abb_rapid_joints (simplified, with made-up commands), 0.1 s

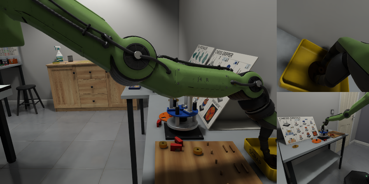R joints 40 28 34 -47 35, 613 -517 24, -1 -1 -100, 66 -75 0, 17, tips 16 25 124, 15 71 125, 7 43 71, -10 40 63. Torso joints 765. Base. Camera 55 -676 352, 56 78 -27, 81 -59 -5
MoveAbsJ [40.5,28.0,34.5,-47.3,35.3], v10, fine, tool0;
g_MoveTo 16.5;
Set_thumb [15.6,25.3,124.4];
Set_index [15.2,70.7,125.3];
Set_middle [6.6,43.0,71.0];
Set_ring [-9.9,39.9,62.9];
Set_torso [765.0];
Set_base [0.0,0.0,0.0];

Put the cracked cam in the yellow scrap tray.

MoveAbsJ [39.9,28.2,36.8,-49.2,36.0], v100, fine, tool0;
g_MoveTo 16.9;
Set_thumb [14.6,25.5,124.4];
Set_index [15.0,71.4,125.3];
Set_middle [6.6,43.2,73.4];
Set_ring [-9.9,39.9,65.9];
Set_base [-0.1,0.0,0.0];
